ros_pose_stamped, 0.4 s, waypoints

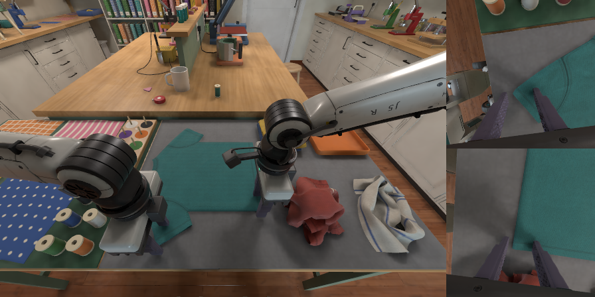R 355 -97 843, 0 0 -100, 100 1 0, 47. L 274 146 843, -1 0 -100, 100 1 -1, 50. Base. Head 0 46. Camera 151 0 1258, 70 0 -72, 0 -100 0
right_pose: {position: {x: 0.3546, y: -0.0969, z: 0.8430}, orientation: {x: -0.704, y: -0.710, z: 0.001, w: 0.000}}
right_gripper: {position: 0.0470}
left_pose: {position: {x: 0.2738, y: 0.1462, z: 0.8426}, orientation: {x: -0.703, y: -0.711, z: 0.002, w: 0.002}}
left_gripper: {position: 0.0500}
base: {forward: 0.0000, left: 0.0000, turn_left: 0.000}
head: {pan: -0.001, tilt: 0.798}

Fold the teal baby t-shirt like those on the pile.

right_pose: {position: {x: 0.3547, y: -0.0972, z: 0.8379}, orientation: {x: -0.704, y: -0.710, z: 0.001, w: 0.000}}
left_pose: {position: {x: 0.2738, y: 0.1462, z: 0.8355}, orientation: {x: -0.704, y: -0.711, z: 0.002, w: 0.002}}
head: {pan: -0.001, tilt: 0.800}
